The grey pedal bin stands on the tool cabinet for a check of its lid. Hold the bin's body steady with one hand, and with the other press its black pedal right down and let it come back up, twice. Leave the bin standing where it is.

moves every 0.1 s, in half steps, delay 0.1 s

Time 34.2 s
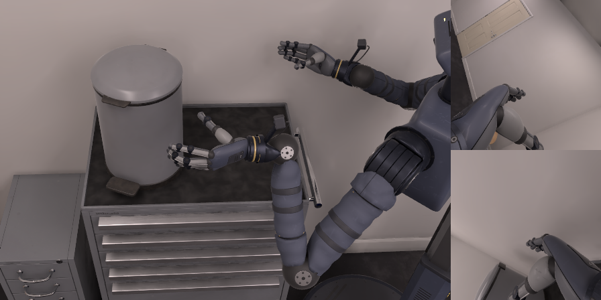C546 R556739579405488473472503596096t515488623i521606624m504606625r487607622l472604602e666790598 L485714467415483550552493585096t515512623i521394624m504394625r487393622l472396602e555790428

hold
Lt507496501i500497499m500499500
Lt537474501i501491496m500491499r500496499
Lt558443487i503475486m500478495r499487495l497496497
Lt549419467i505470479m500461483r497472485l494491493
Lt509413453i504473478m500465479r496470480l490484486
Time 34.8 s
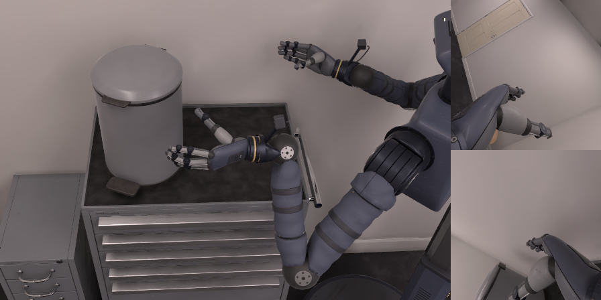C546 R556739579405488473472503596096t515488623i521606624m504606625r487607622l472604602e666790598 L485714467415483550552493585082t566474619i523378616m504377622r487384618l470394602e555790428

Lt485440464l491484485
Lt480469481i501495495m501492492r498491492l494492492
Li499500500m500499499
Lt496506505i493523517m500521515r500511509l499501501
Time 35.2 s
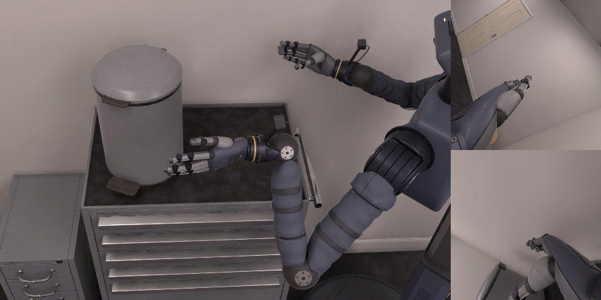C546 R556739579405488473472503596096t515488623i521606624m504606625r487607622l472604602e666790598 L485714467415483550552493585030t561400576i526362603m504348603r483357600l461381590e555790428

Lt492521512i490557525m499575519r502551521l502524513
Lt483536511i494578518m501601484r505590499l511563507
Lt471543501i498560505m503578454r506584459l515575477
Lt473537496m502533455r506547447l511550456
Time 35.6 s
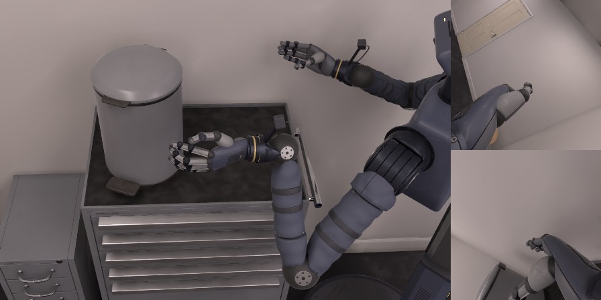C546 R556739579405488473472503596096t515488623i521606624m504606625r487607622l472604602e666790598 L485714467415483550552493585000t546425588i516431629m505442608r486434613l469429604e555790428

Lt482521494r502511466l507516464
Lt491508495i500505499m500501494l503501485
Lt497502497i501505499r500500497l501500496
R491504496 L492510503496502500500t498502500i501505499
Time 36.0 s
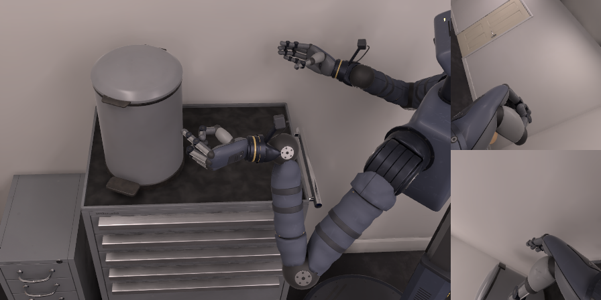C546 R556739579405488473472503596096t515488623i521606624m504606625r487607622l472604602e666790598 L485714467415483550552493585000t523453582i517448626m506457575r490460567l477462561e555790428

R473508491497504501500 L479524509487504499500t498502499
R452514485497506501500 L462544515479506498500
R433522480498506499500e441514464 L444562521471508497500e527500465
R422526480499504497500e438506467 L436574526467510497500e525494460
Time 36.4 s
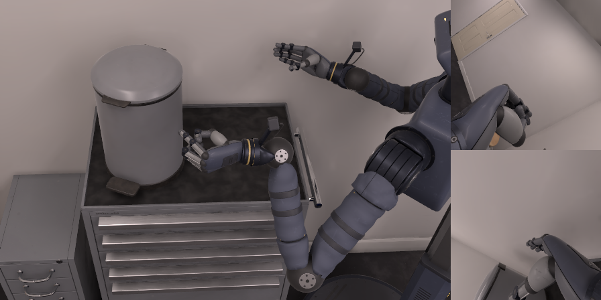C546 R549741577404487475475505597096t515488623i521606624m504606625r487607622l472604602e657793592 L479721470417489554555502584000t521456580i518453624m506457574r490460566l478462560e560791423

R421524483501502496500e438498471 L438574527464512498500e515488463
R422524486503500493500e441490481 L441572528464512498500e506484470
R421522488504498489500e442482488 L441570528465510497500e497480475
R420522490505496487500e445474493 L441570528465510497500e489476480
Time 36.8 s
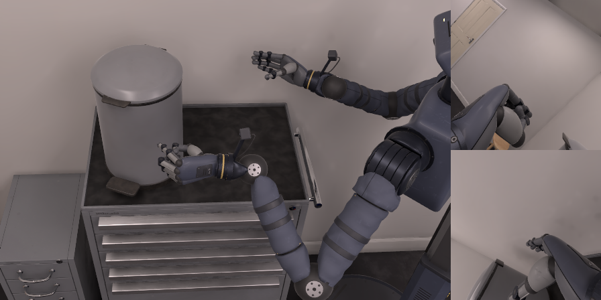C546 R531746573403491476476504597096t515488623i521606624m504606625r487607622l472604602e644791587 L466738476421506562561522576000t521456580i518454624m506457574r490460566l478462560e561788417

R419522491508494486500 L443572529465510497500e483474484
R419522491509492482500 L445570530464510498500e477474488
R419520491510490480500 L448566529464512498500
R421520492510490480500 L449564529465512497500
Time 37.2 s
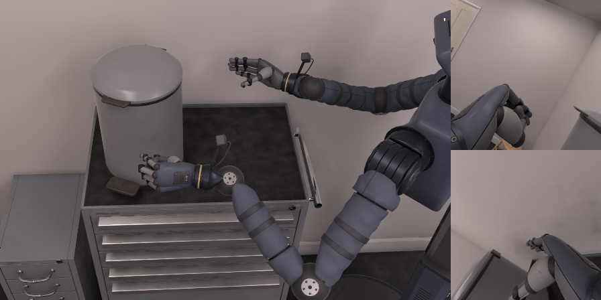C546 R514752571404504471471501596096t515488623i521606624m504606625r487607622l472604602e632783587 L454754483426524563567540563000t521456580i518454624m506457574r490460566l478462560e556782414

R421520494511488478500 L452564528465510497500
R419522491513488477500e442438498 L456562530464510498500
R418522489514488475500e439426497 L458560530464510498500
R426520485512490477500e443420497 L462560530465510497500
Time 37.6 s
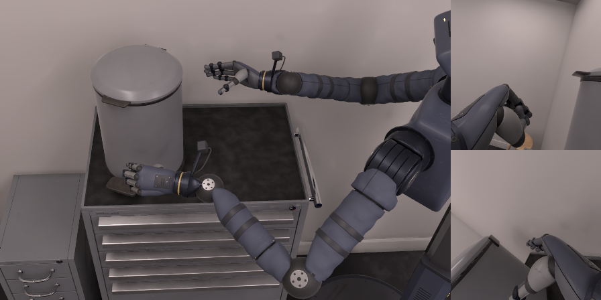C546 R496757568409521464463498593096t515488623i521606624m504606625r487607622l472604602e620770586 L444769489432542560572553545000t521456580i518454624m506457574r490460566l478462560e550778417

R438516488510492480500e450420495 L465558529465510497500
R454512490509494484500e461434491 L470554531465510497500
R468508494504496489500e470452488 L475552531465510497500
R482504497503498493500e482472491 L480546529468510498500
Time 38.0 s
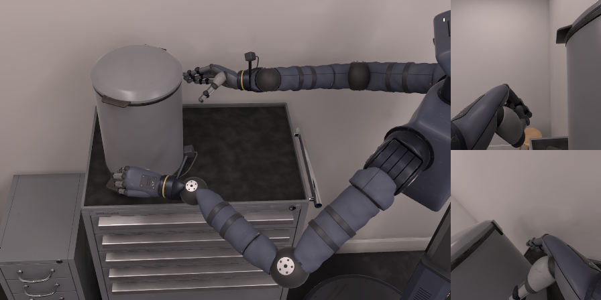C546 R484761566414534461458497591096t515488623i521606624m504606625r487607622l472604602e612759584 L437781495437556553576560527000t521456580i518454624m506457574r490460566l478462560e545774420

Re493488497 L486538525472510500500
L493530519477506497500
L495520513484504498500
L499510508492502499500
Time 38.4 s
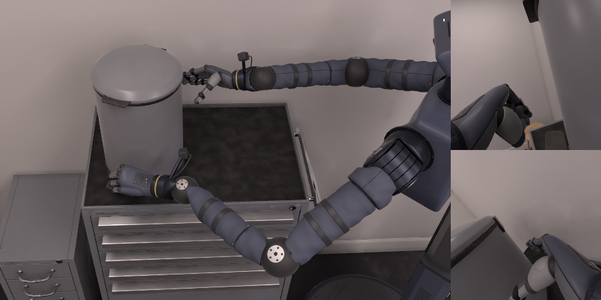C546 R482761565416537461457497590096t515488623i521606624m504606625r487607622l472604602e610755583 L434790500441568543578562508000t521456580i518454624m506457574r490460566l478462560e539771426

L500504504
hold
hold
R497502497
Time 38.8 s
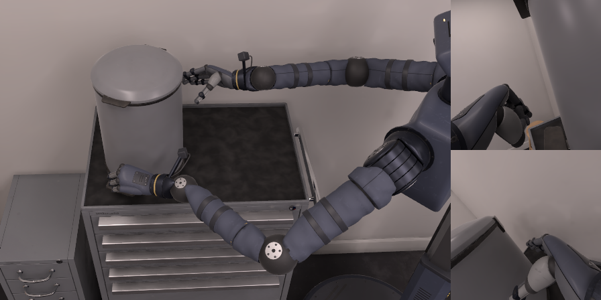C546 R482761565416537461457497590096t515488623i521606624m504606625r487607622l472604602e610755583 L434792501442569542578562506000t521456580i518454624m506457574r490460566l478462560e539771426

R472512484e477478471
R447520470e457460442
R453514472e462464444
R473506483e477476465
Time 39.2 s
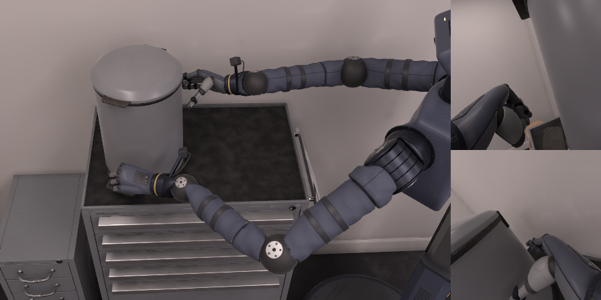C546 R474765561416537460456497590096t515488623i521606624m504606625r487607622l472604602e603750574 L434792501442569542578562506000t521456580i518454624m506457574r490460566l478462560e539771426

Re491490486
R501496503
hold
Rt501505502i500496501m500496500r500496500l500497502
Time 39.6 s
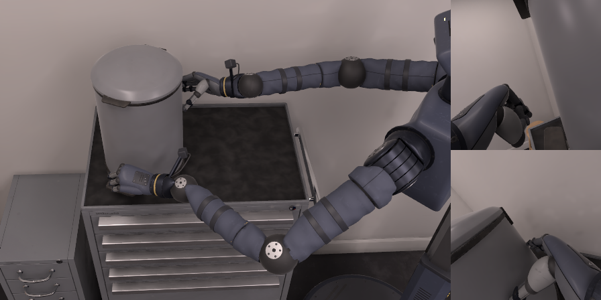C546 R473764561416537461457498590096t515487623i521606624m504606625r487607622l472604602e602748573 L434791501442569542578562506000t521456580i518454624m506457574r490460566l478462560e539771426

Ri500495501m500495500r500495500
Rt500501500i500495501m500495500r500495500l500497502
Rt501503501m500501500r500495500l500496502
Rt501508502i500496501m500501500
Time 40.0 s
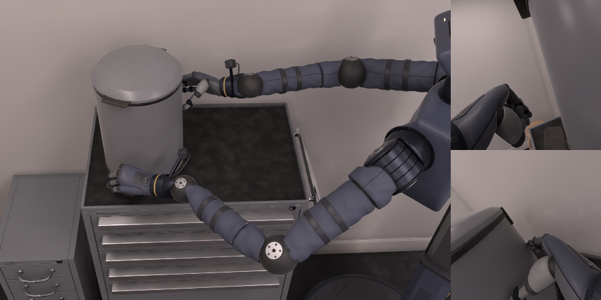C546 R473764560416537461457497590096t514488623i521602625m504601625r488601622l472601604e603748573 L434791501442569542578562506000t521456580i518454624m506457574r490460566l478462560e539771426

hold
Rt501511503i500494501m500496500r500496500l500497502
Ri500493501r500496500
hold
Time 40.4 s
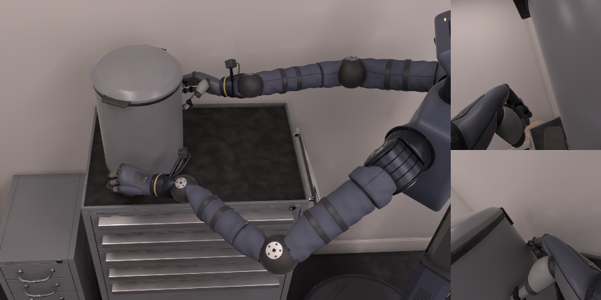C546 R473764560416537461457497590095t514490624i521600625m504600625r488595622l472596607e603748573 L434791501442569542578562506000t521456580i518454624m506457574r490460566l478462560e539771426

hold
hold
L497512507
L498524516
L498538527
